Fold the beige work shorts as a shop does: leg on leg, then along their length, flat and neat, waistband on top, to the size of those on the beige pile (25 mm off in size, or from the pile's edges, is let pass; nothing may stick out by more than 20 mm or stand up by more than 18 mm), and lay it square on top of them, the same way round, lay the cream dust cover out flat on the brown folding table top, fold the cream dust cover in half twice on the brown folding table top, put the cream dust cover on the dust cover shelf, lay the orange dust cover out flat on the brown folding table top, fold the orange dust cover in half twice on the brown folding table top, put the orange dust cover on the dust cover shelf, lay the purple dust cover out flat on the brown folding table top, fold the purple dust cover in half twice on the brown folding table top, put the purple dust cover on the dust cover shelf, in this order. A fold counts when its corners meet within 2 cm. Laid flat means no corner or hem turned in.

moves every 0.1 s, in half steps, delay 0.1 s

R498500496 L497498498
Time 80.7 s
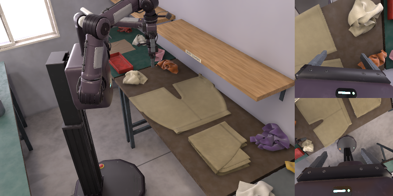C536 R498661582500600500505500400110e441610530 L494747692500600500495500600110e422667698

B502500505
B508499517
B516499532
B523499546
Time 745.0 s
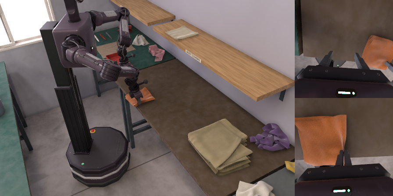C536 R469792635516598515546506412003e442683564 L448780697511599490556486418070e442685773

R498500500500500500514 L500498496
R500498498500500500511 L502498490
L505500486500502500500
R502498496500500500517 L507500482500504500500
R502498494 L507498480
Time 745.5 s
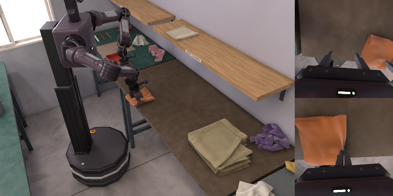C536 R470792634516598515546506412012e441683563 L449780694511599490555486418070e444685770

R500498494500500500513 L507498480500504500500
R500496494 L507498482
R502496494500500498513 L507498482500502500500
R502496496 L507498482500502498500
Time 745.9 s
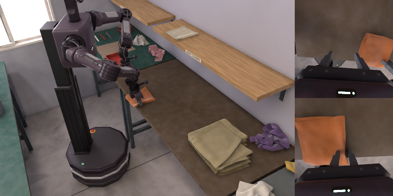C536 R470792633516598515546506412033e441682562 L451780690510599490553486417070e447686766

R500498496 L507498480500504498500
R500498496 L507500480500504500500
R500496494 L505500482
R502488494 L503500488500502500500
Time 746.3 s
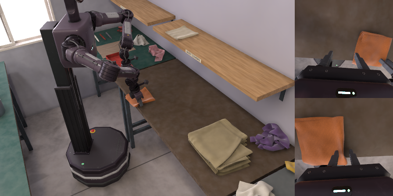C536 R471791632516598515546505412034e440682561 L453780685510599490551486415070e450687762

R500482496500500500507 L502498492
R498472496 L500498496
R494466494500500500513
R488466493500494494500e489476485
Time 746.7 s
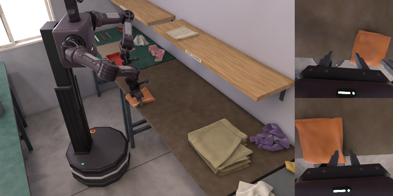C536 R471787631516598515546506412041e438679559 L454780684510599490551486415070e451687761

R484468493499490488504
R480472491499484484500
R476478491501480482504
R476480493501480480500
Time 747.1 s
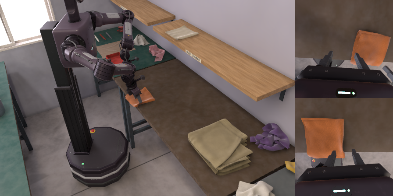C536 R467780629524596517555501417055e433676553 L454780684510599489551486415070e451687761

R476484493501482480500
R482490495501486484500
R488494497502490490500
Re484510491
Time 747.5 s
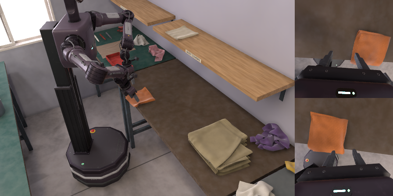C536 R463777627534592521565493424055e425676547 L453780684510599490551486415070e451687761

hold
hold
hold
L500500494498502500495
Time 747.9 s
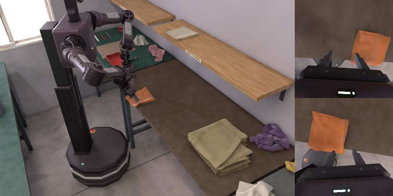C536 R463777627535591522565493425055e424677546 L454780684510599490551486415070e451687761

L501502484496504500484
R498498500 L505504474494506500500
L506506466492506500472
L506508464492506500500
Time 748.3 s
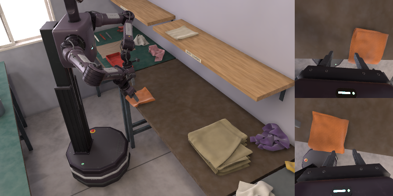C536 R463777627535591522565493425055e424677546 L455781678509598485547482414053e452688759

L506508466494506500478
L504508466494506500500
L506508464494504498489e511506475
L506510466496502498500e513506471
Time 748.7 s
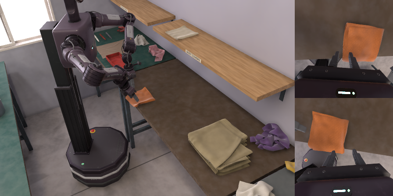C536 R463777627535591522565493425055e424677546 L457783670509598480544479413020e454690754

L504512466498502500500
L502514468
L504514468
L505514470
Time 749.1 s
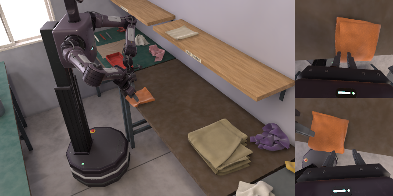C536 R463777627535591522565493425055e424677546 L458787662508598480543478412020e456693746

L503516470
L501512478
L501508488
L500506496
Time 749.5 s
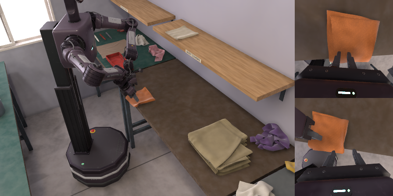C536 R463777627535591522565493425055e424677546 L459790657508598480543478412020e457695741

L498506500
L498510502
L498512502
L496508502
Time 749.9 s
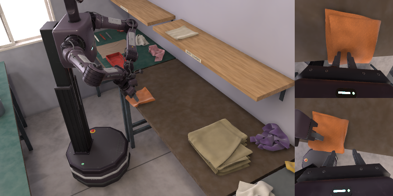C536 R463777627535591522565493425055e424677546 L459792657508598479543478412020e457697741

L496504502
L498502502
hold
hold
L500500506
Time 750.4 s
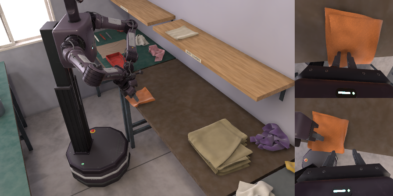C536 R463777627535591522565493425055e424677546 L459793657508598480543478412020e457697741

L500500508
L500500510
L500502510
L502502510
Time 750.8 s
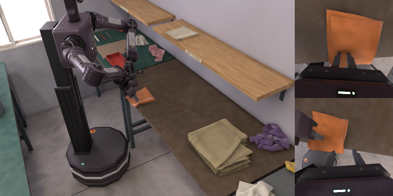C536 R463777627535591522565493425055e424677546 L459793658508597479543478412020e457697742

L502500510
L503500512
L503500512
L500500510
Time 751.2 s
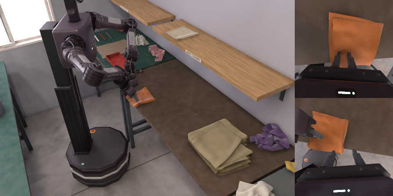C536 R463777627535591522565493425055e424677546 L460793660508598479543478413020e456696744

L500500508
hold
hold
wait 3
L498496502
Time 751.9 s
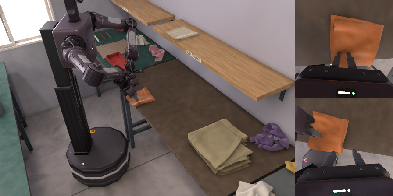C536 R463777627535591522565493425055e424677546 L460793661508598479543478412020e456696745

L498490502
L498488502
L498488502498500500504
L500484504
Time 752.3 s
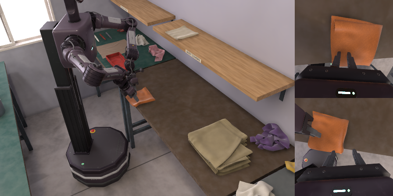C536 R463777627535591522565493425055e424677546 L460791662508597479543478413020e456695746

L502480506500500500514
L505474512
L505468516500500500511e503472512
L507466520504496500500e504472506
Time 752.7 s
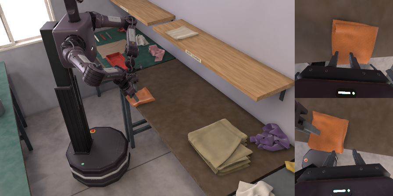C536 R463777627535591522565493425055e424677546 L461786663508597479543478413041e456693747

L509468522510494498508
L511474521518490497500
L509480520522486499507
L509482518524484497500e522474449
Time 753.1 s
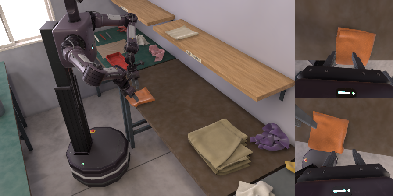C536 R463777627535591522565493425055e424677546 L464779668511599491550487414060e459687744

L509486518524484497500e521466443
L507490514518488497500e516468453
L502494508510494500500e508478468
L500498506506498500500e505486484
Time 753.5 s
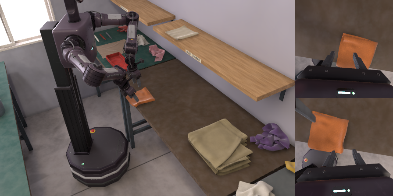C536 R463777627535591522565493425055e424677546 L465777671512599506557498418060e462680734

Le502496494
hold
hold
hold
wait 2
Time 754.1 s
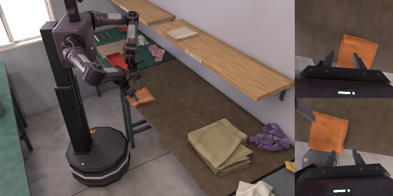C536 R463777627535591522565493425055e424677546 L466777671513599507557498418060e462680733

L498500504
hold
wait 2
B499498503
B497490511
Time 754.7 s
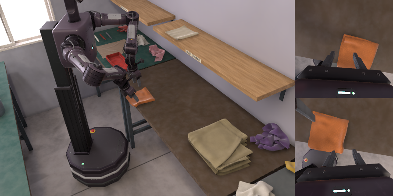C536 R463777627535591522565493425055e424677546 L466777671512599507557498418060e462680733

B494480522
B490470534
B488461543
B486453551
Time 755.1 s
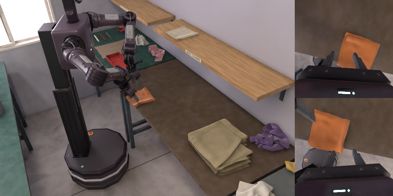C536 R462777626533591524571493430055e431677540 L461778670512599507564498423060e451680730

B485448557
B484444562
B484443563
B484443563
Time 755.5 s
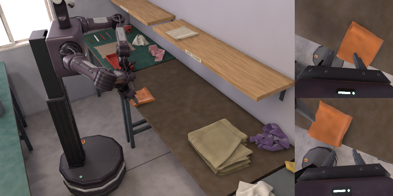C536 R461777619528591530583493444055e446677530 L452777662510599510576498436060e430680720

B485445561
B486450555
B487457548
B489464540
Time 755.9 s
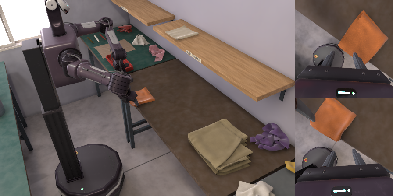C536 R461777613523591534591493458055e459677524 L445777655509599511586498449060e416680710

B492473530
B495484519
B498494508
hold
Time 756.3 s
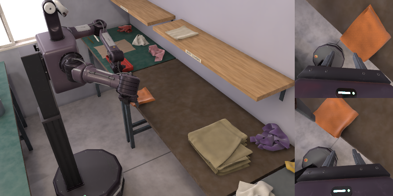C536 R461777610519591536594493468055e468677522 L441777650507599512591499458060e407680703

hold
hold
hold
hold
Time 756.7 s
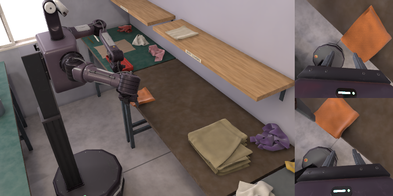C536 R461777611519591536594493468055e468677521 L441778651507599512591498458060e407680703

hold
hold
hold
R497496501502494496500 L497498505498498495500
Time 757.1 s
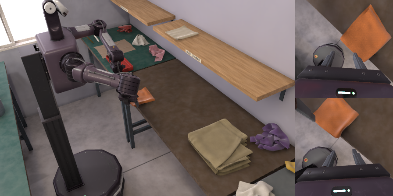C536 R461777611519591536594493467055e468677521 L441777650507599512591498457060e407680702

R496494500502486492500 L496496507498494490500e491488513
R495494502502480488500e490508484 L495494511497490485500e489476517
R495494502504474484505 L496494516496488482500e478482529
R495494502505472482500e482512470 L494494520495488479500e470494532
